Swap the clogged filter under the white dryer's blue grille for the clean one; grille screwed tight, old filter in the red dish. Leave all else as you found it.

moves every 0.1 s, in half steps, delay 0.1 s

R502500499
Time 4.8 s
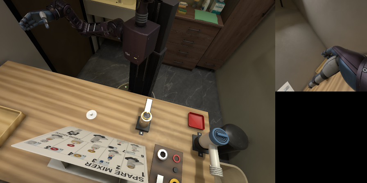C556 R387588392516516403402490482080t513490603i518589604m503590605r489590602l476588586e412639478

Rm500499500
Ri498500500m500484499r500491501l500498501
Ri496500500m500463488r500464495l502480506
Ri496500500m501453468r502446473l505455497
Ri497500500m502464463r502456456l506448473
Rm502483472l504466460
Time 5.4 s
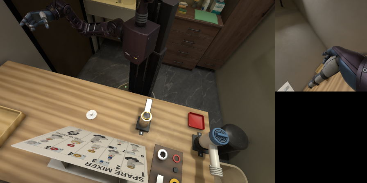C556 R387588392516516403402490482062t513490603i514589604m504541578r491537578l481544583e412640478

hold
Rm500498494l500500487
Rm500500496r500500498l501500498
Rr500500498l500500498 B499503503
B496511513
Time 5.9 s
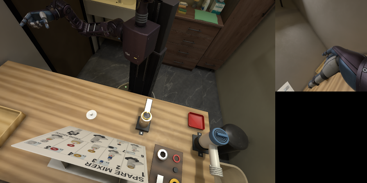C556 R388589392517516403402490482061t513489603i513589604m505537562r491533558l482532551e412640477

Rr500500498 B491523525
B487534537
B483544548
Rr500500499 B479552558
R504498499 B477557563
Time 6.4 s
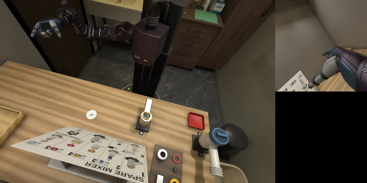C556 R420589365533516407407490466061t513489603i513589604m505537562r491533556l482532550e427639457

Rr500501499 B475560567
B474562568
B474562568
B477557563
B479551557
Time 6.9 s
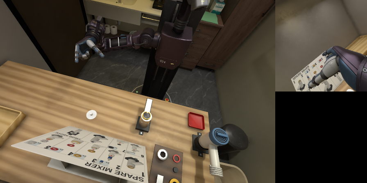C556 R469588341552516416416490446061t513489603i513589604m505537562r491534556l482532550e458639429

B482545550
B487535539
B491524527
B495512514
hold
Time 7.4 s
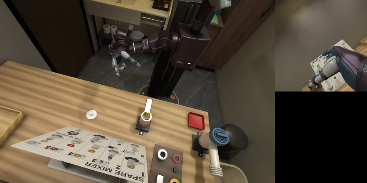C556 R498588331562516423424490436061t513489603i513589604m505537562r491534556l482532550e476640417

hold
hold
hold
hold
hold
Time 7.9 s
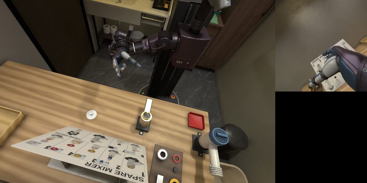C556 R497588331562516423424490436061t513489603i513589604m505537562r491534556l482532550e476639418

hold
hold
Re507516481
Re516530460
Re521536445
Re524534442
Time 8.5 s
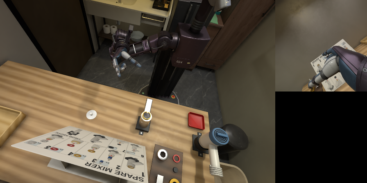C556 R497588331562516423424490436061t513489603i513589604m505537562r491534556l482532550e478644411

Re526532441
R509500498501500502500e521522448
R526506488508500506500e497492484
R550510478515498514500e470450523
R575514468520498520500e449402549
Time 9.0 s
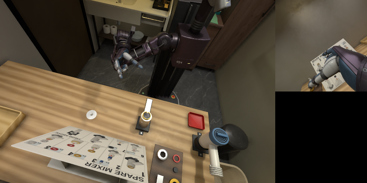C556 R503590328562524425425490435061t513489603i513589604m505537562r491534556l482532550e479644404

R591518462524498522500e445360547
R582520464523498520500e457350536
R559518473519498516500e480396507
R546514479515500511500e500464460
R546512479513498510500e514506425
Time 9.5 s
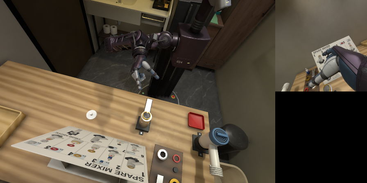C556 R519595322557544431427490433061t513489603i513589604m505537562r491534556l482532550e472619407

R553512476515498514500e518502416
R560514472516498515500e515466432
R565514471517498517500
R565514471519498516500e515420453
R569518470520498517500e518394463
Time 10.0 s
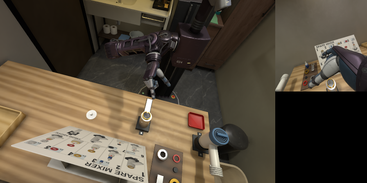C556 R532599315552559439429490430061t513489603i513589604m505537562r491534556l482532550e476610390

R571520469520498517500e530388461
R576522466523498520500e547390450
R590524460526498525500e571388432
R600528454529498528500e595390424
R606530452529498528500e615398423
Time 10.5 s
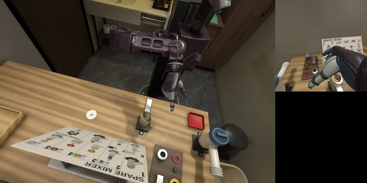C556 R551605306541579453432492427061t513489603i513589604m505537562r491534556l482532550e490583375

R606532452531498527500e630408431
R603532451531498527500e644418440
R605532450530498529500e659432449
R606532449529498528500e669452455
R607534450529498528500e675478461
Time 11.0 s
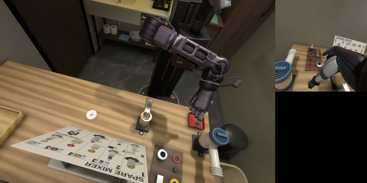C556 R576614295520595476434495425061t513489603i513589604m505537562r491534556l482532550e527564361

R606536449529496525500e669518455
R602538450529496525500e654558453
R584542457525496520500e640570464
R562538468519498516500e619558485
R535522486509498508500
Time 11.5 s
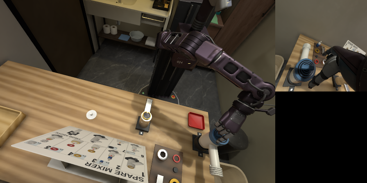C556 R596623284501600499436500423061t513489603i513589604m505537562r491534556l482532550e564574352

hold
hold
hold
R507520502
R512540505t500501500i500499500
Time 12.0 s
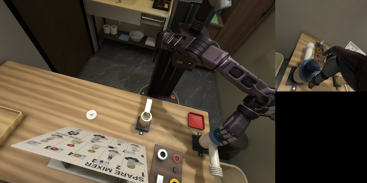C556 R599626283500600500436500423060t513489603i513589604m505537562r491534556l482532550e567576352

R512548505t500506502i500494502m500500499r500500499l500501499e497526487
R505538503t500501500i500498500m499500500r500499500e493526485
R501520502i500501500m500500501l501500500
R500508503m500500501
hold
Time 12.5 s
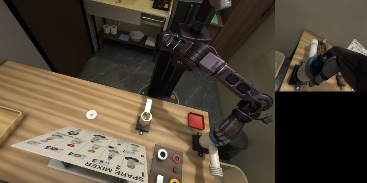C556 R600633284500600500436500423058t513491604i513586605m505537562r492533556l482533550e566580350

Rt500508501i500494501r500501500
Rt500516501i500488501
Ri500487501
Rt500504501i500498501
Rt500517501i500486502m500500498r500500498l500500499
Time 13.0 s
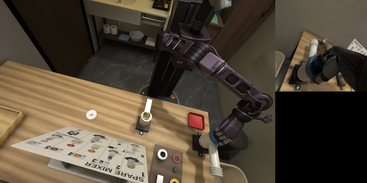C556 R600633284500600500437500423047t513499604i513579606m505537562r492534556l482533550e566580350

Rt501532498i501470499m500500497l500500498
Rt502540495i502462495r500500497
Rm500500497l501500498
Rt502540494i503463494m500500497r500500498l501500498
Rr500500498
Rm500500497r500500498l500500498
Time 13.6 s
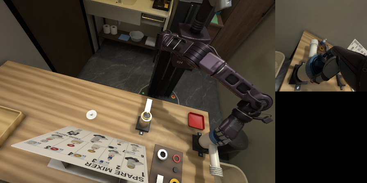C556 R600633284500600500437500423044t512500605i512577606m505537557r492534551l483533546e566580350

hold
Rm500500498r500500498l500500498
Rm500500498r500500498
R498500501501476502500e468498493
R498500501501432502500e413504482
R498500501500396500500m500501498r500501499l500501499e377514479
R498498501499380498500t497540494
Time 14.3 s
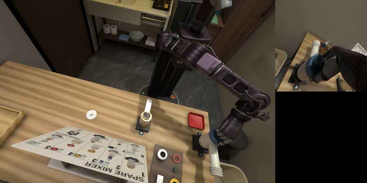C556 R600633284499600501469501405044t517500605i510576606m505537554r492534549l482533544e553581347

R500498500499376498500t495540494r500501499
R501500502499376498500
R498498501499400498500t498520500i503481500
R497498500499444498500t503500500i499499500
Rt503497500i498501500
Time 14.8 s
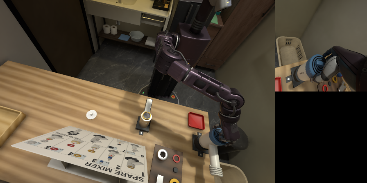C556 R600633284500600500551500414045t515500605i512578606m505538552r492535548l482534544e535590345

Rt502496500i498503500
Rt500491499i500507499m500499503r500500502l500500501
R501500502t497491498i501509498m500499506
Rt497494498i502507498m500498506r500499505l500499504
Rt497498499m500499506l500499503
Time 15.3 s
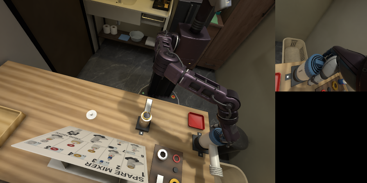C556 R599633284500600500552500415059t515490603i511587604m505537556r492534550l482534544e534590345

Rt498500500i501501500m500500504r500500502
Rm500501503r500500502l500500501
Rl500500501
Rm500500502
Rr500500502l501500502
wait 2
Rl500500501
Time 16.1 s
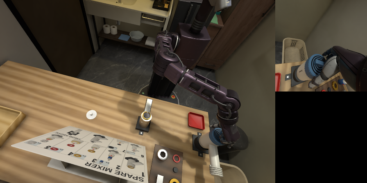C556 R600632284500600500552500415060t513489603i512588604m505537562r492534556l482533550e534590345

Rm500501501
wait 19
Rm500499500
hold
hold
hold
Rm500501500
hold
hold
hold
hold
hold
hold
hold
hold
Rm500500501
hold
hold
R501492502
R501478502
R502474506500504500500
R502480514500514500500e501472510
R504490526498522501500
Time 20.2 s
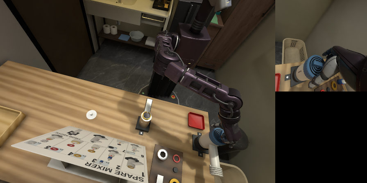C556 R600629284500600500551500414060t513489603i512588604m505537563r492534556l482533550e535587346

R506496535498526501500
R509498542500526500500
R512500548500526500500
R509500550500526500500
R505498549500526500500
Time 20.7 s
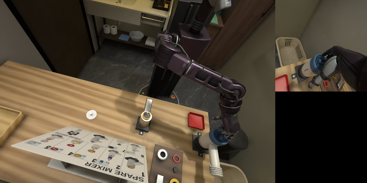C556 R601629294500600499529499404060t513489603i512588604m505537563r492534556l482533550e534580349

R497496539500526500500
R489498530501526502500
R480498520501526502500
R475498508500526500500
R475498492500526500500
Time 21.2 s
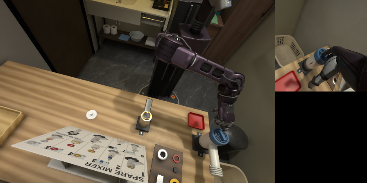C556 R598628301500600499507499400061t513489603i515589604m505537563r492534556l482533550e534576351

R479500478500526500500e513494500
R492500470501528502500e530492498
R504500465500526500500i498503499e544492496
R520498465500526500500
R532498467500526500500i499504498
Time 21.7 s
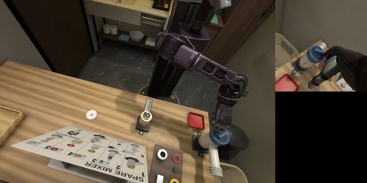C556 R597628294500600500485500401060t513489603i511587604m505537563r492534556l482533550e541575351

R541498478498526501500i501504499
R548500488498526501500i501505498e567522490
R548500501498526501500i502505498
R547498512499526498500i503504499e562504505
R539500524500524500500e558484516
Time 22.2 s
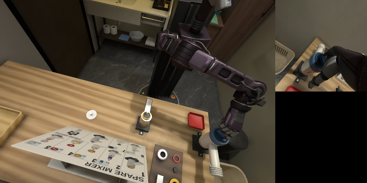C556 R607628291500600500463500407061t513489603i511590603m505537563r492534556l482533550e557578349

R527498532500524500500i503502500e549472524
R514498535500524500500i502499501e538468526
R499498533498526501500i501497502e525470523
R487498524500526500500i500495502e517474520
R478498514500526500500i499495502e513478518
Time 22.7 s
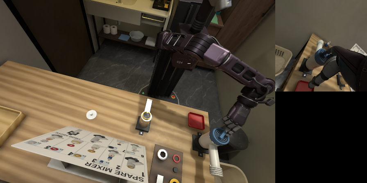C556 R610628297500600499446499416063t513489603i516593603m505537563r492534556l482533550e566571355

R477498507500522500500i496496501e508486512
R483498501e504494505
R493498501
Ri497503499
Ri498504498
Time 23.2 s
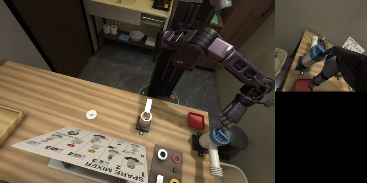C556 R606628298500600500437500423059t513489603i513585605m505537563r492534556l482533550e567569356

Ri498505498
hold
R498498501i499505498
hold
Ri500505498
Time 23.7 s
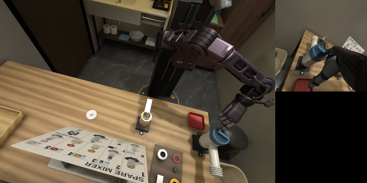C556 R606628298500600500437500423060t513489603i512588604m505537563r492534556l482533550e567569356

hold
hold
hold
Ri501504498
Ri501503499
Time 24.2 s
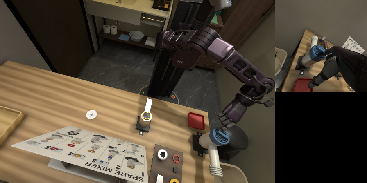C556 R606628298500600500437500423060t513489603i512588603m505537563r492534556l482533550e567569356

Ri501502499
Ri501501500
Ri501499500
Ri501498501
Ri501497501
Ri500501501
Ri499503500
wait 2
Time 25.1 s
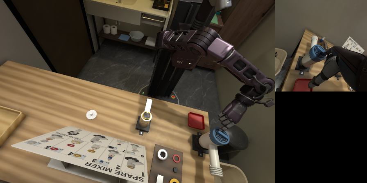C556 R606628298500600500437500423060t513489603i513587605m505537563r492534556l482533550e567569356

Ri500502499
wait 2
R500490500
R496474495i500503499e505490509
R490470479e505494506
R482480460
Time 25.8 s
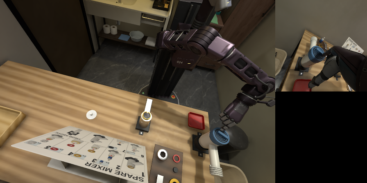C556 R605624297500600500437500423059t513489603i513586605m505537563r492534556l482533550e568568357

R474494446
R472504440
R476510450
R484518466
R494526487
